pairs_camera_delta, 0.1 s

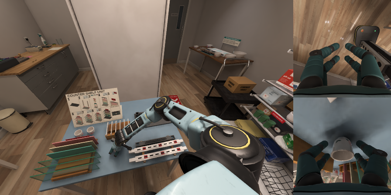R -217 364 707, -35 64 69, -31 61 -73, 66, tips 19 -41 131, 19 41 131, -19 41 131, -19 -41 130. L -481 493 37, 0 77 64, 76 -42 49, 12, tips 19 15 131, 19 -14 131, -19 -14 131, -19 14 131. Base. Head -40 40. Camera 1511, 0 -77 -64

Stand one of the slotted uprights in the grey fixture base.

R: position x=+9 y=-18 z=-19 grip=+1 thumb thumb_x=+0 thumb_y=+0 thumb_z=+0 index index_x=+0 index_y=+0 index_z=+0 middle middle_x=+0 middle_y=+1 middle_z=+0 ring ring_x=+0 ring_y=+0 ring_z=+0 | L: position x=+0 y=+0 z=+0 rotation rx=+0.0 ry=+0.0 rz=+0.1 grip=+1 thumb thumb_x=+0 thumb_y=+0 thumb_z=+0 index index_x=+0 index_y=+0 index_z=+0 middle middle_x=+0 middle_y=+0 middle_z=+0 ring ring_x=+0 ring_y=+0 ring_z=+0 | base forward=+0 left=+0 turn_left=+0.0
